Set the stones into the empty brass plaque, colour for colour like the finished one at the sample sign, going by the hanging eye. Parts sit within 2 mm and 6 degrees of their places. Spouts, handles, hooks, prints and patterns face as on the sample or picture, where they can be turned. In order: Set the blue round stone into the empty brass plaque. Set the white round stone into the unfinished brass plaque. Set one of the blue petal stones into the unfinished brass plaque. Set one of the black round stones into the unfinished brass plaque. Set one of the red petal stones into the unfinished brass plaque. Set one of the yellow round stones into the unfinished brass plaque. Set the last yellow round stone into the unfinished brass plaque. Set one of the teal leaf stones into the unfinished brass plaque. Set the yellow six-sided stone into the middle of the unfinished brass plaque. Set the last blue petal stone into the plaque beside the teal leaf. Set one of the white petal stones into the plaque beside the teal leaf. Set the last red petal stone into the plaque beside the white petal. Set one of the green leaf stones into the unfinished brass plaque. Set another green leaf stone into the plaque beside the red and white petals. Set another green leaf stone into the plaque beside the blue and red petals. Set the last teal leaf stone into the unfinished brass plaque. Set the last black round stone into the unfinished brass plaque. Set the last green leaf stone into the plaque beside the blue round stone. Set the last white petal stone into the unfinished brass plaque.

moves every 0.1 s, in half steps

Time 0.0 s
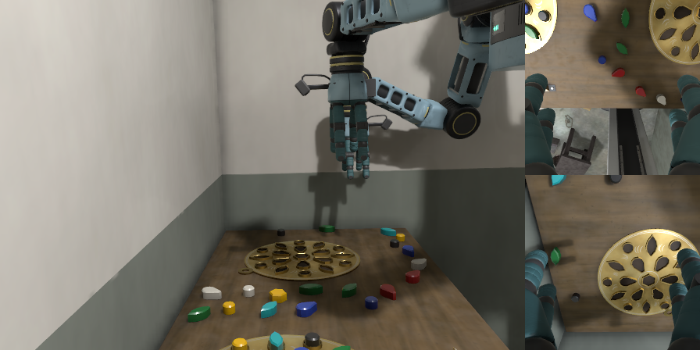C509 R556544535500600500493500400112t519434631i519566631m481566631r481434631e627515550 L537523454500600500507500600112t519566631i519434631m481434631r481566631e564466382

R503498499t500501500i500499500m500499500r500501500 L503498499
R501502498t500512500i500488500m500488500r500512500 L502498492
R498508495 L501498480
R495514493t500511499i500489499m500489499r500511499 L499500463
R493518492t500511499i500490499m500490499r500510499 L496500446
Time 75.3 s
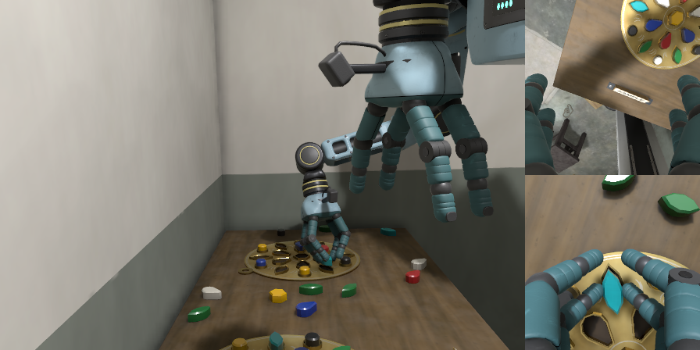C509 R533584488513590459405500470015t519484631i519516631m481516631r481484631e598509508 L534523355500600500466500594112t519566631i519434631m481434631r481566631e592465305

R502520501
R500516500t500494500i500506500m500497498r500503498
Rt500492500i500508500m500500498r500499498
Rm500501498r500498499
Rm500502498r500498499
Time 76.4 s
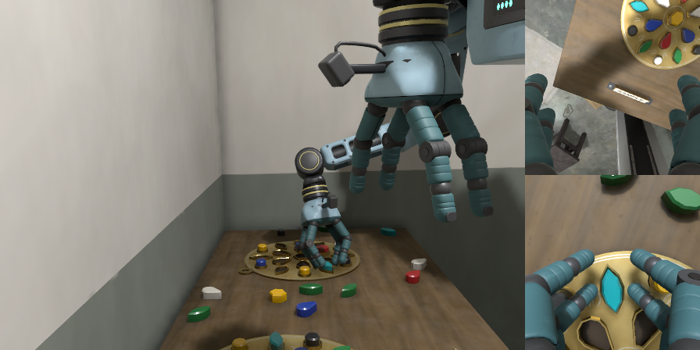C509 R532587488513590459405500470031t519476631i519524631m481523631r481477631e597509507 L534523355500600500466500594112t519566631i519434631m481434631r481566631e592465305

R503472499
R497458494
R487450482t500496500i500504500m500505500r500495501
R472450463
R454458445500498500500r500496500
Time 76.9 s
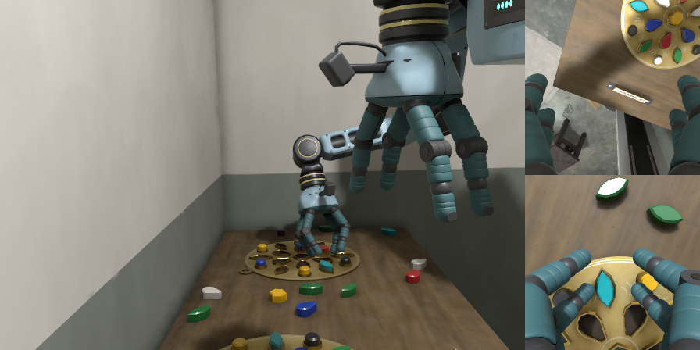C509 R530579485513591459405500470037t519473631i519527632m481527631r481474631e597509508 L534523355500600500466500594112t519566631i519434631m481434631r481566631e592465305

R439472426
R428484413500498500500
R424492404500496500500e421526452
R420496402
R424500404499496502500
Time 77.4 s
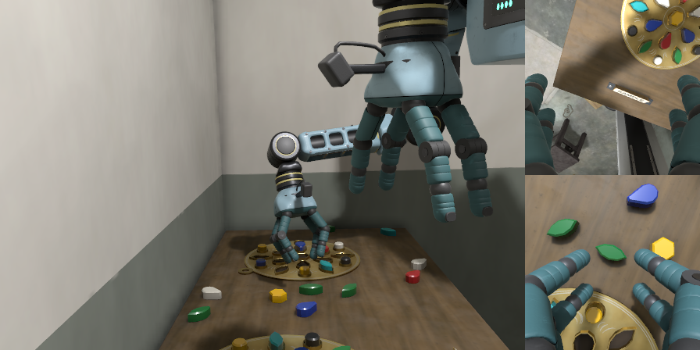C509 R516576467514591460405500468039t519473631i519527632m481528631r481472631e585513501 L534523355500600500466500594112t519566631i519434631m481434631r481566631e592465305

R429506411
R442514425499498502500
R455522443499498502500
R470522462
R482520477
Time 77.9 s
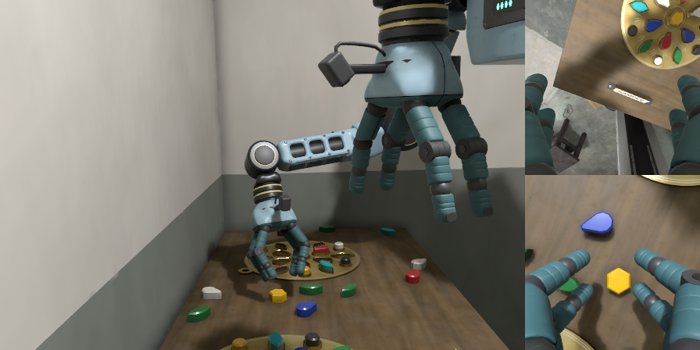C509 R506580454515590460406500466039t519473631i519527632m481528631r481472631e572514492 L534523355500600500466500594112t519566631i519434631m481434631r481566631e592465305

R492512489
hold
hold
hold
R501512498500498500500
R501526498
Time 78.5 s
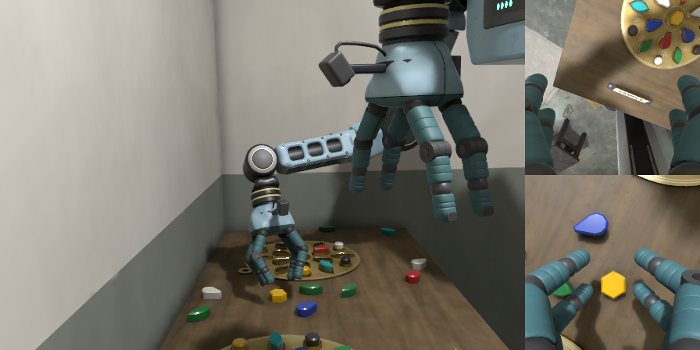C509 R505581453514590460406500466039t519473631i519527632m481528631r481472631e570514491 L534523355500600500466500594112t519566631i519434631m481434631r481566631e592465305

R501536498
R501536498
R503528499
R503520499
hold
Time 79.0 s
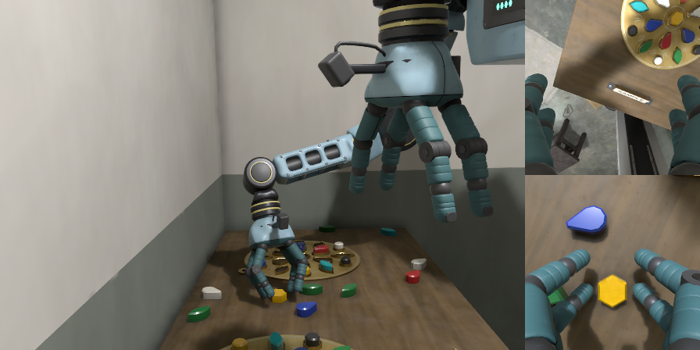C509 R505588453515590460406500465039t519473631i519527632m481528631r481472631e569514489 L534523355500600500466500594112t519566631i519434631m481434631r481566631e592465305

hold
hold
Rt500505500i500494500m500495500r500505500
hold
Rt500505500i500494500m500495500r500505500
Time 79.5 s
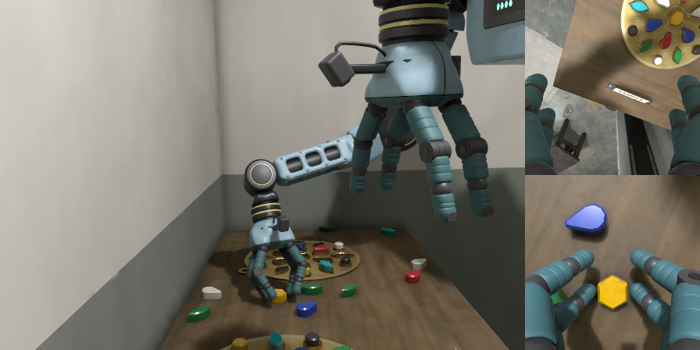C509 R505588453515590460406500465030t519477631i519523631m481524631r481476631e569514489 L534523355500600500466500594112t519566631i519434631m481434631r481566631e592465305

Rt500502500i500498500r500502500
Rt500507498i500490497m500490497r500509498
Rt500502500i500499500m500497500r500503500
R502498501t500505498i500491497m500491497r500509497
R502488501t500498501i500503501m500499500r500501500
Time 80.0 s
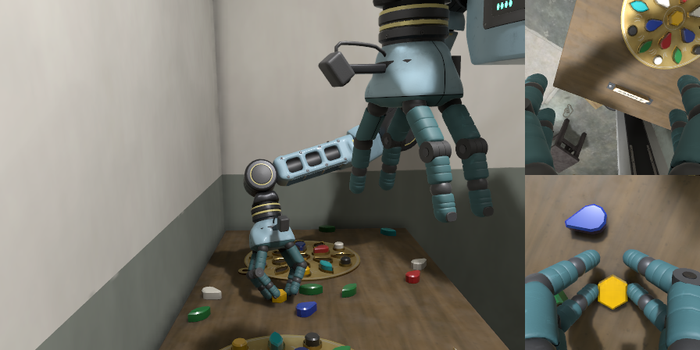C509 R505588453515590460406500465017t519482630i519516630m481521631r481479631e569514489 L534523355500600500466500594112t519566631i519434631m481434631r481566631e592465305

R501476503r500501500
R504460509500504500500m500498500
R508450520500510500500r500502500
R513446540500520500500m500497500r500503500
R519450564500528500500
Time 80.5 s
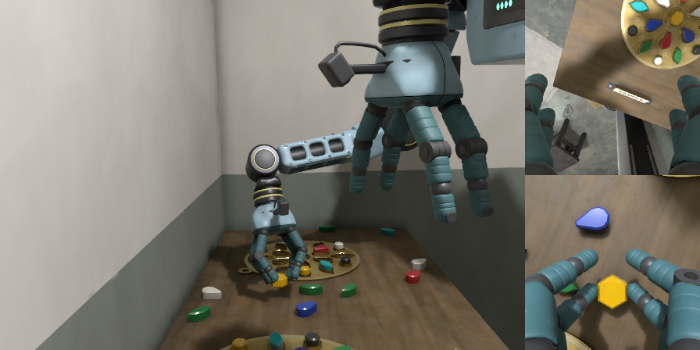C509 R506580456512590459404499471024t519480631i519520631m481521631r481478631e572514492 L534523355500600500466500594112t519566631i519434631m481434631r481566631e592465305

R524462584500536500500m500497500r500504500
R529474601500542500500
R532484609500546500500m500496499r500504499
R531492613501546498500
R531496613501546498500r500504499
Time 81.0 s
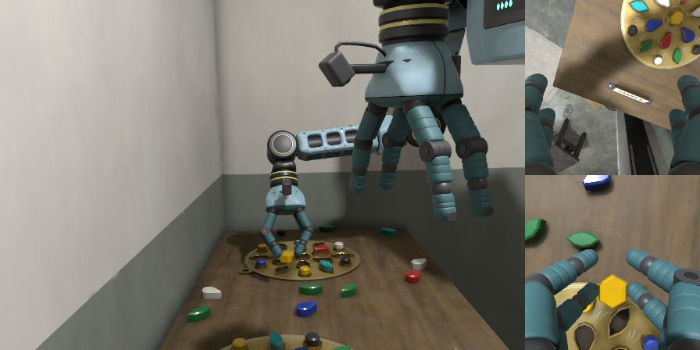C509 R510576476500590457400500499024t519480631i519520631m481521632r481479632e585514500 L534523355500600500466500594112t519566631i519434631m481434631r481566631e592465305

R531500613501548498500m500495499
R533500614500548500500
R533502614500548500500r500505499
R532506609502546501500m500495498r500505498
R529514601502546501500e530498498
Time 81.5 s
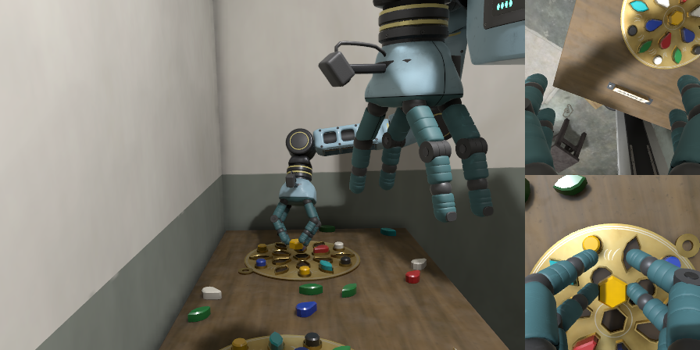C509 R515576498487590459405500531024t519480631i519520631m481521631r481479632e595511504 L534523355500600500466500594112t519566631i519434631m481434631r481566631e592465305

R524522584502544501500
R520528566501538498500m500494498
R513526545501530498500r500506498
R509522527501520498500
hold
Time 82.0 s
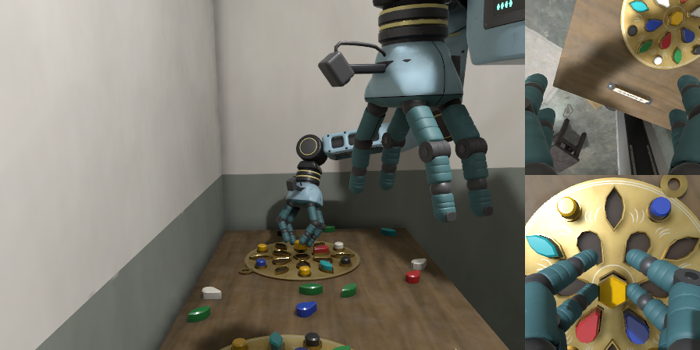C509 R518581510479590463414501551024t519480631i519520631m481521631r481479631e598512502 L534523355500600500466500594112t519566631i519434631m481434631r481566631e592465305

hold
hold
Rm500494499
Rm500493499r500507499
hold
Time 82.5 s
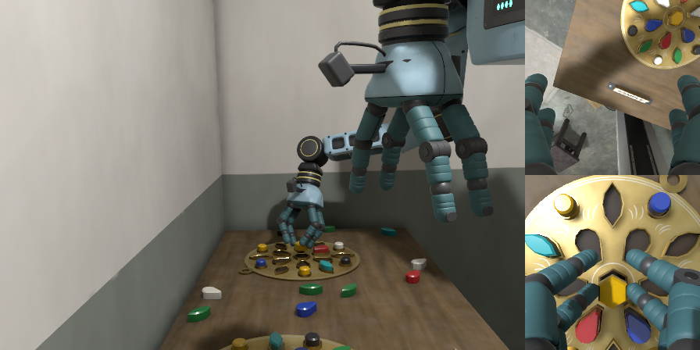C509 R518582510478591463415501552024t519480631i519520631m481521631r481479631e598512502 L534523355500600500466500594112t519566631i519434631m481434631r481566631e592465305

Rm500493498r500507498
R502502501
R500508500
R501516498
R501522498m500492498
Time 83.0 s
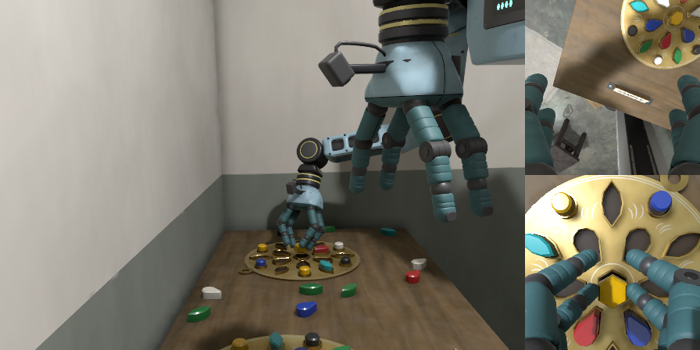C509 R517583510478591463415501552024t519480631i519520631m481521631r481479631e597512502 L534523355500600500466500594112t519566631i519434631m481434631r481566631e592465305

R503524499r500508498
R503520499
R503514499t500492500i500508500m500500498r500500498
Rm500502498r500498498
Rt500494500m500503499r500497499
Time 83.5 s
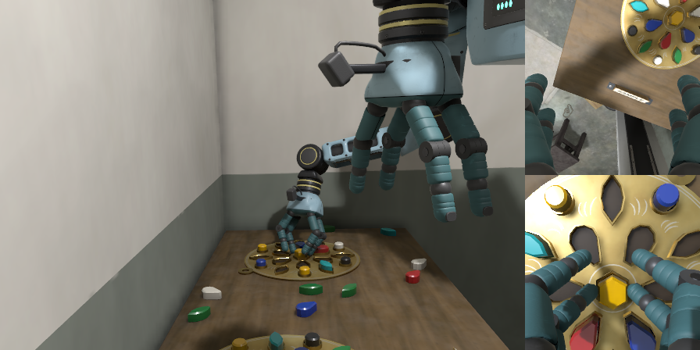C509 R517587510478591463415501552037t519473631i519526631m481522630r481478630e596512501 L534523355500600500466500594112t519566631i519434631m481434631r481566631e592465305

Rm500503499r500497500
Rm500504501r500496501
Rm500504501r500496501
hold
R502498501
R502492501
R502482501
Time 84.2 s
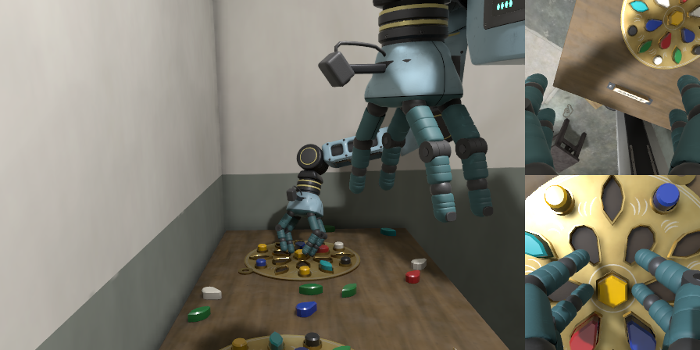C509 R517587510478591463415501552040t519472631i519528631m481527631r481473631e596512501 L534523355500600500466500594112t519566631i519434631m481434631r481566631e592465305

R502470496
R500456487502504501500
R500448469500506500500t500502500i500497500m500498500r500502500
R496450442499510502500t500506499i500492499m500493499r500507499
R494460416499514502500t500502500i500498500m500498500r500501500
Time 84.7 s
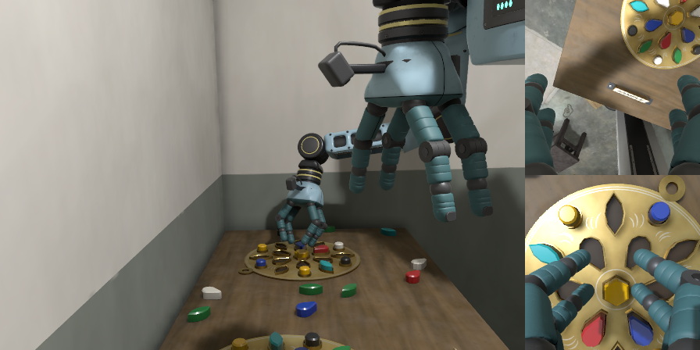C509 R517579506477591465416500554035t519474631i519525631m481525631r481475631e600512500 L534523355500600500466500594112t519566631i519434631m481434631r481566631e592465305

R493476388499520502500i500501500m500501500
R490486371500522500500t500498500
R489492361500522500500
R488494358498522499500
R489496357497524501500
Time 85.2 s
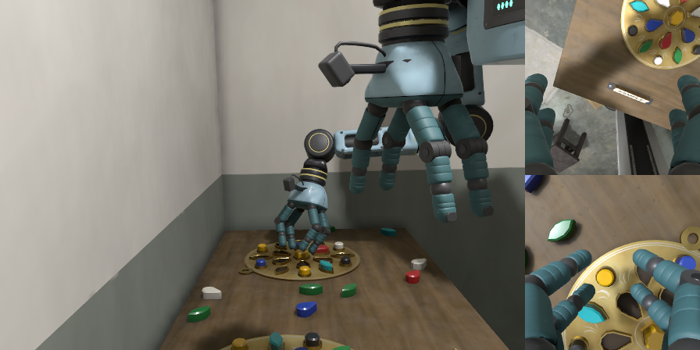C509 R515576482473591468424500565036t519474631i519526631m481526631r481474631e605515487 L534523355500600500466500594112t519566631i519434631m481434631r481566631e592465305

R489498357497524501500
R490498358499524502500
R489498361499522502500e503502420
R490502367500522500500e499500445
R491508378500522500500e493500469
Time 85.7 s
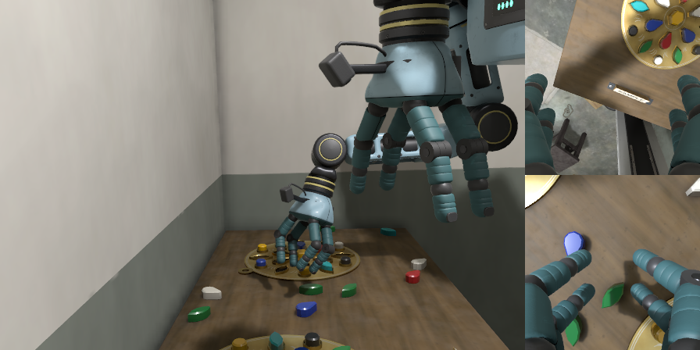C509 R513576455468591473436500577036t519474631i519526631m481526631r481474631e607516471 L534523355500600500466500594112t519566631i519434631m481434631r481566631e592465305

R493516400500522500500e489502486
R496522426499518502500e488502492
R498524452499514502500e490502493
R501520471
hold
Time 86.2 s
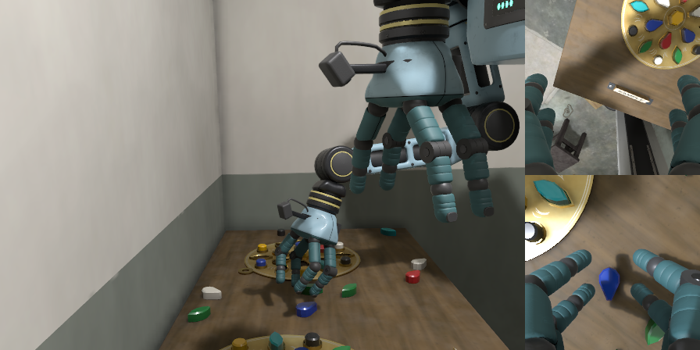C509 R512580440465591477445500584036t519474631i519526631m481526631r481474631e606516469 L534523355500600500466500594112t519566631i519434631m481434631r481566631e592465305

hold
R500500500
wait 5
R501500503
hold
R503500504
hold
hold
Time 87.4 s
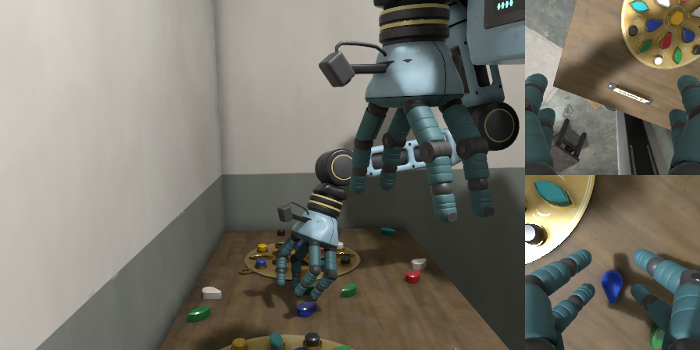C509 R512581440464591477446500584036t519474631i519526631m481526631r481474631e605516469 L534523355500600500466500594112t519566631i519434631m481434631r481566631e592465305

hold
R500514500
R498526499500502500500
R498536499
R498536499
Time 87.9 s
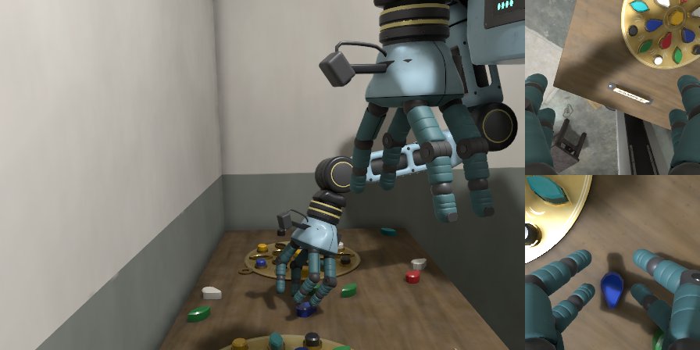C509 R512585439464591477446500584036t519474631i519526631m481526631r481474631e605516468 L534523355500600500466500594112t519566631i519434631m481434631r481566631e592465305

R502530501
R502522501
hold
hold
hold
Rt500505500i500495500m500496500r500504500
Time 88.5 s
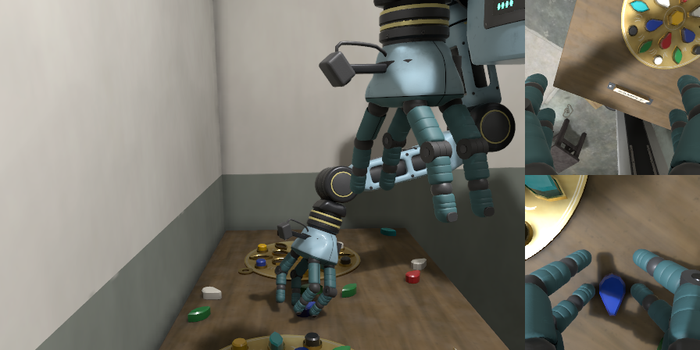C509 R512588439464591477446500584036t519474631i519526631m481526631r481474631e603517468 L534523355500600500466500594112t519566631i519434631m481434631r481566631e592465305

hold
Rt500505500i500495500m500496500r500504500
Rt500504500i500495500m500496500r500504500
Rt500503500m500496500r500504500
Rt500503499i500495498m500495499r500505499
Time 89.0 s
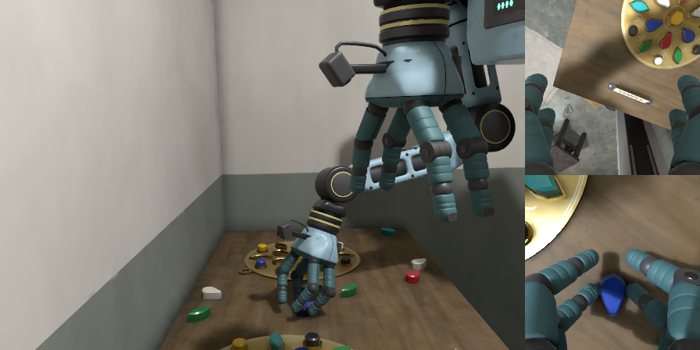C509 R512588439464591477446500584022t519481631i519519631m481521631r481480631e603517468 L534523355500600500466500594112t519566631i519434631m481434631r481566631e592465305

Rt500509497i500486495m500486495r500514495
Rt500514495i500478491m500478491r500522491
R502498501i500483492
R502488501t500493503i500511504m500499501r500500501
R503476504
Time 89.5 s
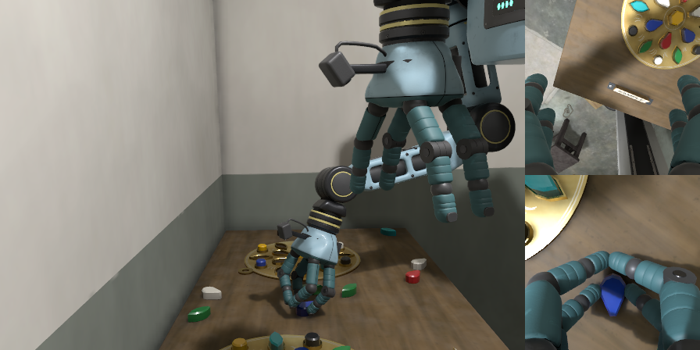C509 R512588439464591477446500584000t519490628i519505626m481519630r481481631e603517468 L534523355500600500466500594112t519566631i519434631m481434631r481566631e592465305

R503460506500494500500i500513505
R505450512500488500500r500502500
R509446522500478500500
R512450533498468499500m500497500r500503500
R515462544498458499500
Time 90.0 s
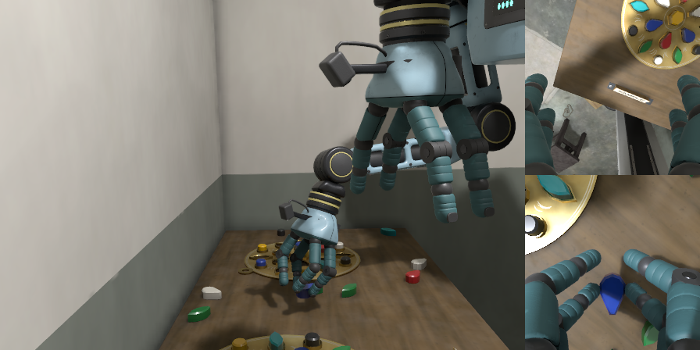C509 R513579442466591474439500579020t519482631i519518631m481520632r481480632e605516473 L534523355500600500466500594112t519566631i519434631m481434631r481566631e592465305

R519474550498452499500r500504499
R521484556500448500500m500496499
R522492558500448500500
R523496559500446500500r500504498
R523498559500446500500m500496498r500505498
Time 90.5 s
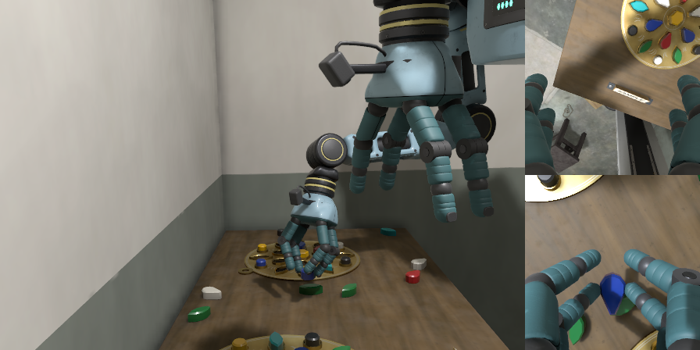C509 R517576452477591465416500554020t519482631i519518631m481520632r481480632e603515488 L534523355500600500466500594112t519566631i519434631m481434631r481566631e592465305

R523500559500446500500m500495498
R522500561500448500500
R522498561498448499500
R525498560498448499500r500505499
R524500562500448500500m500494498
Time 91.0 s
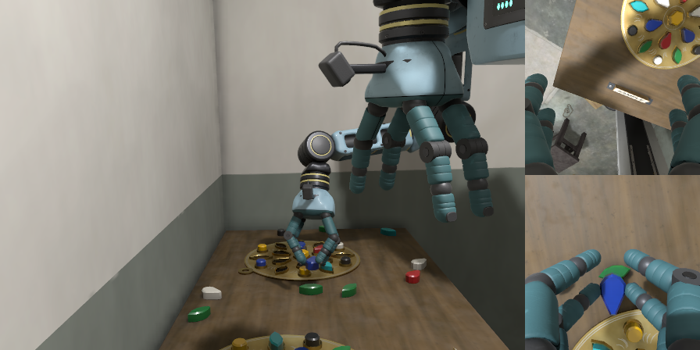C509 R521576464491591458402500521020t519482631i519518631m481520632r481481631e600511502 L534523355500600500466500594112t519566631i519434631m481434631r481566631e592465305

R525500560500446500500
R523500559500446500500r500506498
R522498561500446500500m500494498
R524498562500448500500r500507498
R523498564500448500500
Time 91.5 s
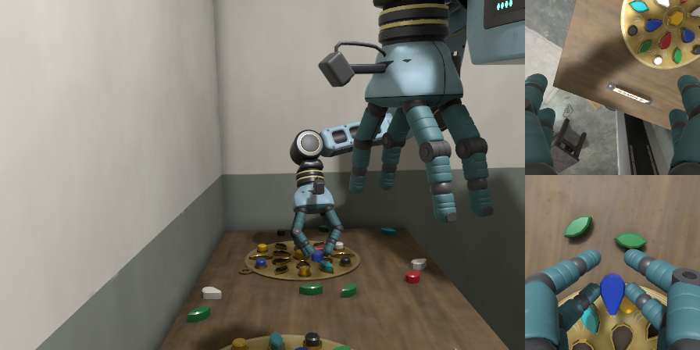C509 R526576476506590458401500485020t519482631i519518631m481519631r481481631e595506512 L534523355500600500466500594112t519566631i519434631m481434631r481566631e592465305

R524498562500448500500
R524500562500448500500m500493498r500507498
R524500562500448500500
R523500564500446500500
R523498564500446500500r500508498
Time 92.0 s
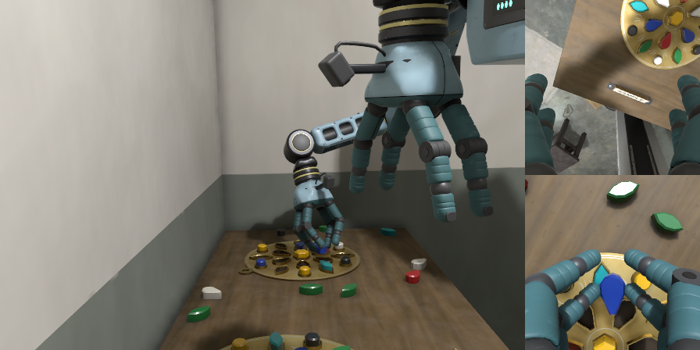C509 R530576488520590462412499452020t519482631i519518631m481519631r481481631e591501519 L534523355500600500466500594112t519566631i519434631m481434631r481566631e592465305

R523500564502446501500
R523504559502448501500
R522512557503448499500m500492498
R518520548501452498500
R514526539501456498500r500508497
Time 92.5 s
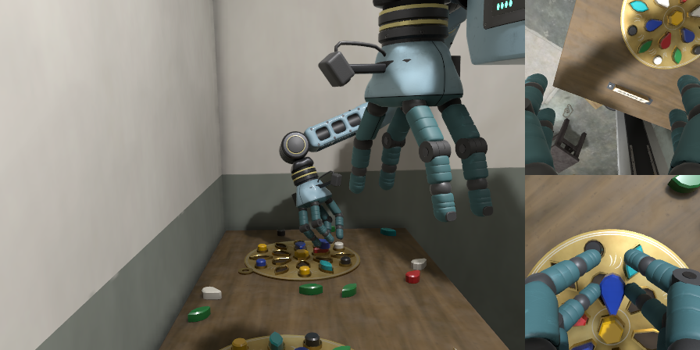C509 R534578500532591472435499424020t519482631i519518631m481519631r481481631e586497524 L534523355500600500466500594112t519566631i519434631m481434631r481566631e592465305

R511526526500468500500m500492497r500509497
R507520517502478501500
R505512507502488501500m500491497
R504506502
hold
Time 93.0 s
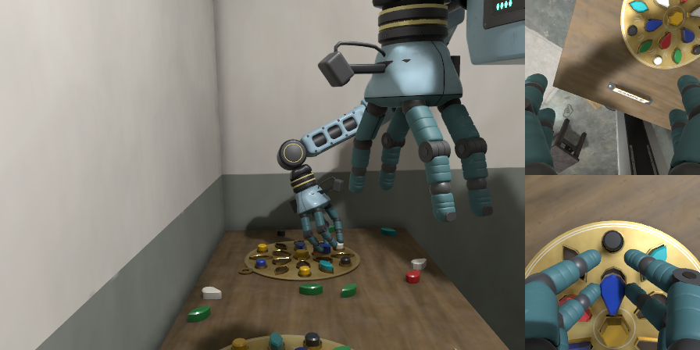C509 R535582504536591478447500415020t519482631i519518631m481519631r481481631e583497524 L534523355500600500466500594112t519566631i519434631m481434631r481566631e592465305

hold
Rr500509497
hold
Rm500490497
hold
R504498497r500510497
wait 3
R502506496m500489497
R502514496
R502522496
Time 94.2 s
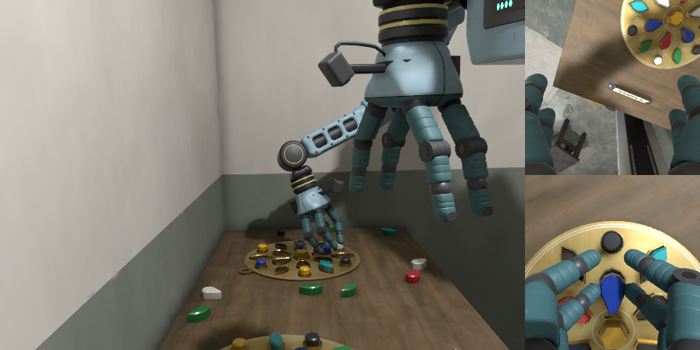C509 R535583503536591478448500415020t519482631i519518631m481519631r481481631e583497523 L534523355500600500466500594112t519566631i519434631m481434631r481566631e592465305

R503524499
R503520499
R503516499t500494500i500506500m500495497r500505497
Rt500492500i500508500m500498498r500501498
R503504499t500493500m500500498r500500498
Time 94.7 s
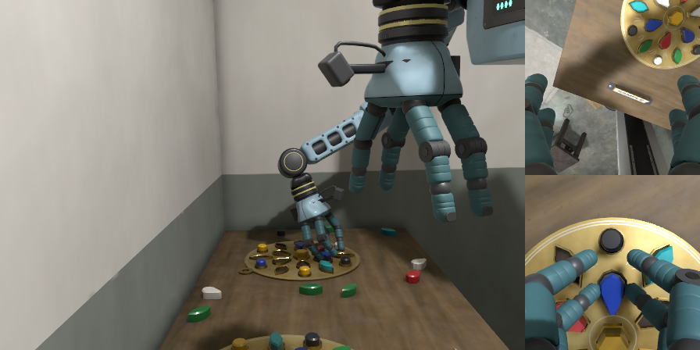C509 R535587503536591478448500415029t519478631i519522631m481519631r481480631e582499521 L534523355500600500466500594112t519566631i519434631m481434631r481566631e592465305

Rm500501499r500499499
Rm500501499r500499499
Rm500502500r500498500
Rm500504501r500496501
R503496499m500505501r500496501
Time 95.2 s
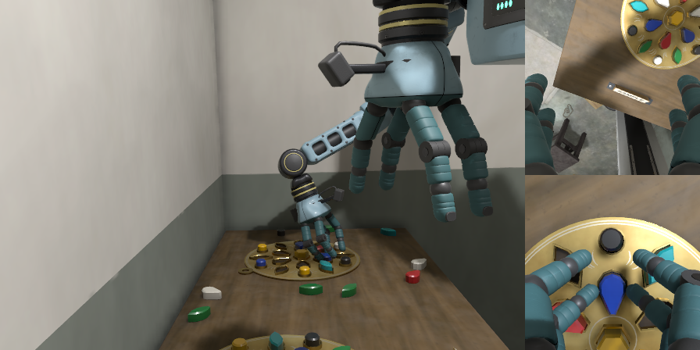C509 R535587503536591478448500415036t519474631i519526631m481522630r481478630e582499521 L534523355500600500466500594112t519566631i519434631m481434631r481566631e592465305

R503494499m500504501r500496501
R503484499
R503472499500498500500
R510458498500494500500
R517450498500488500500
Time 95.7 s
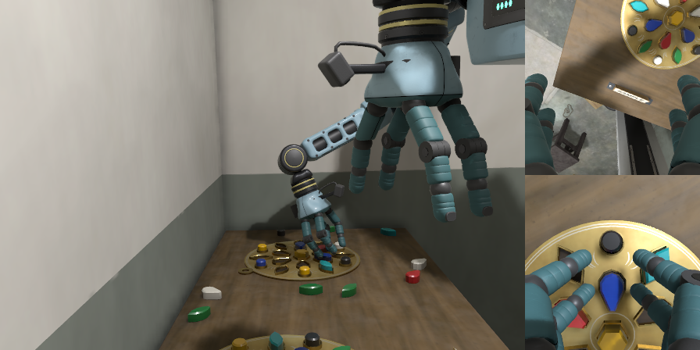C509 R536584503536591478448500414036t519474631i519526631m481525631r481474631e583498523 L534523355500600500466500594112t519566631i519434631m481434631r481566631e592465305

R535450493500478500500
R553458489498468499500
R571472485498460499500
R583484482498454499500
R589492481500450500500
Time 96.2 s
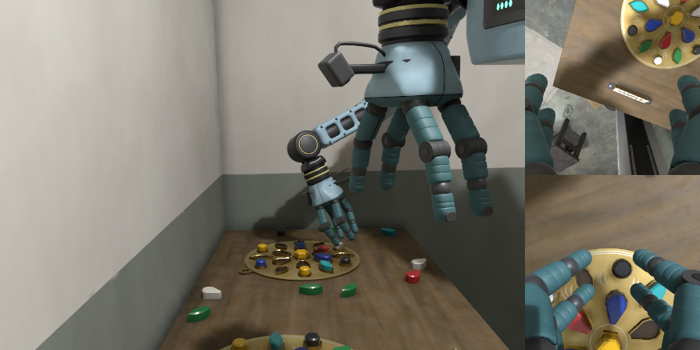C509 R545576502540591486467500406036t519474631i519526631m481526631r481474631e589491528 L534523355500600500466500594112t519566631i519434631m481434631r481566631e592465305

R591496482500448500500
R591498482500448500500
R592500480498448499500
R592500480498448499500
R589500481500448500500
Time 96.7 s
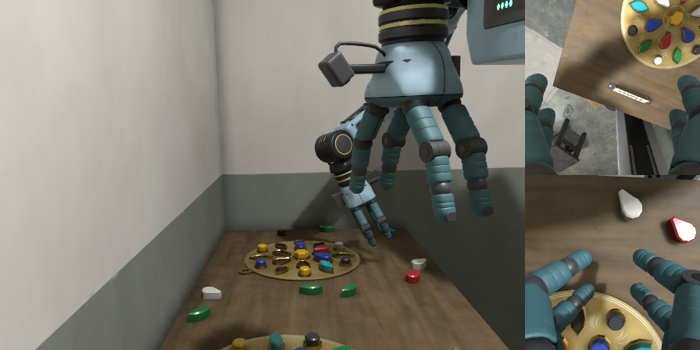C509 R563576499542591500502500400036t519474631i519526631m481526631r481474631e595485532 L534523355500600500466500594112t519566631i519434631m481434631r481566631e592465305

R591498482501450498500e520476510
R589498481501450498500
R586502482501450498500
R578508484500450500500
R565516487500452500500
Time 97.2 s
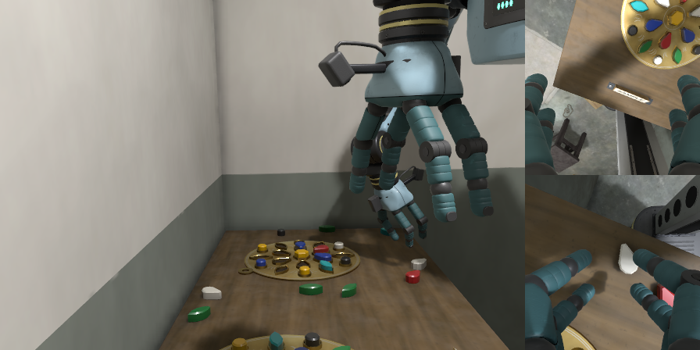C509 R579577496539591515536500407036t519474631i519526631m481526631r481474631e598481534 L534523355500600500466500594112t519566631i519434631m481434631r481566631e592465305

R551524488498458499500
R535524493498468499500
R521520495498478499500
R513512497500488500500
hold
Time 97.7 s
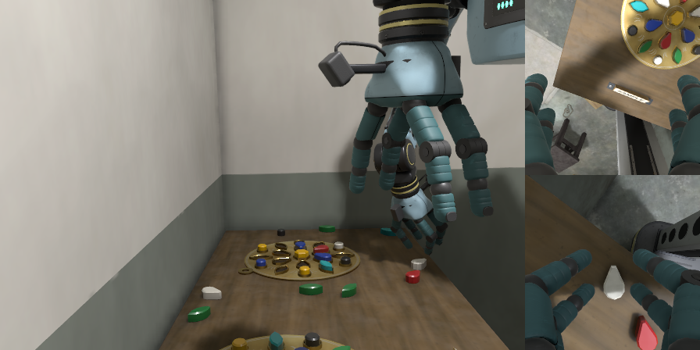C509 R586581495535591523555500416036t519474631i519526631m481526631r481474631e598483533 L534523355500600500466500594112t519566631i519434631m481434631r481566631e592465305

R503502499
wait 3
R502500501
hold
hold
R500514500
R501528498
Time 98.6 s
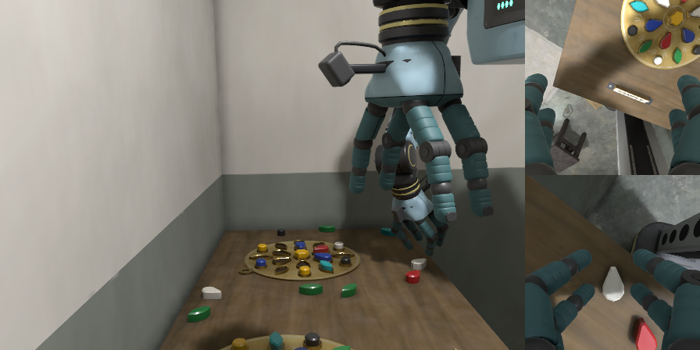C509 R586581495535591523555500417036t519474631i519526631m481526631r481474631e598483533 L534523355500600500466500594112t519566631i519434631m481434631r481566631e592465305

R501536498
R501536498
R501530498
R501522498
hold
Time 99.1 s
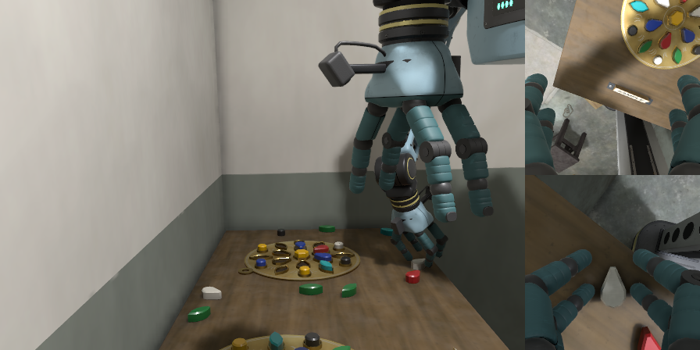C509 R586588495535591523555500417036t519474631i519526631m481526631r481474631e598488530 L534523355500600500466500594112t519566631i519434631m481434631r481566631e592465305

hold
R502502501
R502500501t500505500i500495500m500496500r500504500
hold
Rt500505500i500495500m500496500r500504500
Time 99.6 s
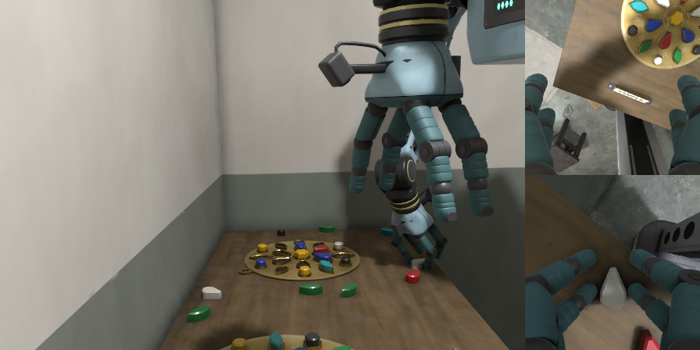C509 R586589495535591523555500417028t519478631i519522631m481523631r481477631e598488530 L534523355500600500466500594112t519566631i519434631m481434631r481566631e592465305

Rt500504500i500495500m500496500r500504500
Rm500496500r500504500
Rt500506498i500492498m500492498r500508498
R503498499t500512496i500483494m500482494r500517494
R503488499t500514494i500479491m500478491r500522491
